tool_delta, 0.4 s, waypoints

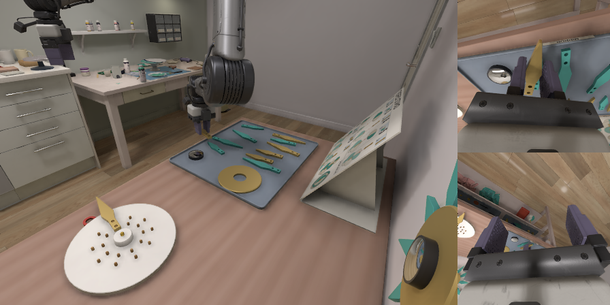R -576 131 832, 0 100 0, -23 0 97, 94. L -98 382 809, 0 100 0, 84 0 54, 24. Base. Camera 451, 1 52 86, 100 -2 0

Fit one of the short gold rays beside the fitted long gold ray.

R500500500 L466350500500500517476 B500500500
